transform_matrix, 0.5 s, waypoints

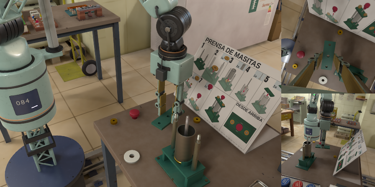R 684 435 94, 1 0 -100, 96 27 1, 49. Camera 1270 -22 703, -71 41 -58, 51 86 -1
matrix: -0.271 0.963 0.006 0.684 0.963 0.271 0.004 0.435 0.002 0.007 -1.000 0.094; gripper: 0.049

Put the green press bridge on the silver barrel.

matrix: -0.752 0.659 0.000 0.724 0.659 0.752 -0.004 0.419 -0.002 -0.003 -1.000 0.232; gripper: 0.043
